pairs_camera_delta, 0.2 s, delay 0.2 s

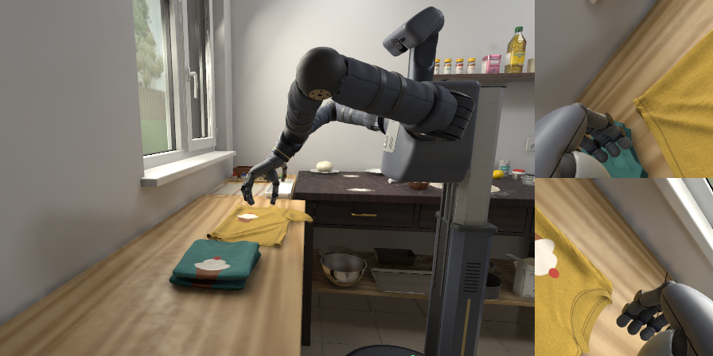R 34 3 1266, 6 93 36, -99 2 14, 46, tips 15 16 124, 21 77 125, 4 77 125, -12 78 121, -28 80 109. L -16 66 895, 1 100 -4, 99 -1 -13, 46, tips 15 -16 124, 21 -78 126, 4 -77 125, -12 -78 122, -28 -80 109. Base. Camera 1206, 0 -99 -17

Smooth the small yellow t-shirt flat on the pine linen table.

R: position x=+1 y=+15 z=+0 rotation rx=+0.0 ry=-0.1 rz=+0.5 thumb thumb_x=+0 thumb_y=-1 thumb_z=+0 index index_x=+0 index_y=+0 index_z=+0 middle middle_x=+0 middle_y=+0 middle_z=+0 ring ring_x=+0 ring_y=+0 ring_z=+0 little little_x=+1 little_y=+0 little_z=+0 | L: position x=+0 y=+15 z=+3 rotation rx=+0.0 ry=-0.1 rz=+0.5 grip=+1 thumb thumb_x=+0 thumb_y=+1 thumb_z=+0 index index_x=+0 index_y=+0 index_z=+0 middle middle_x=+0 middle_y=+0 middle_z=+0 ring ring_x=+0 ring_y=+0 ring_z=+0 little little_x=+0 little_y=+0 little_z=+0
